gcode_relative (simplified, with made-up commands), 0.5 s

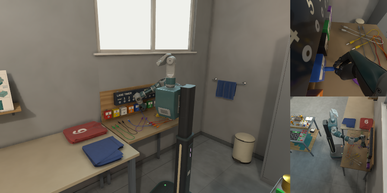R 604 -314 876, 50 -6 -87, -53 -81 -25, 0, tips 14 40 124, 28 52 126, 5 45 122, -10 41 58, -21 41 53. Base. Camera -601 1144 1556, 59 -76 -26, -79 -62 0

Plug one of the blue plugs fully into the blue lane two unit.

G91 G1 X5.3 Y-1.3 Z-0.5
M100 (index) 0.0 -1.4 -0.9
M100 (ring) -0.7 2.0 -2.3
M100 (little) -0.2 1.0 -1.7
M100 (base) 0.0 0.0 0.1
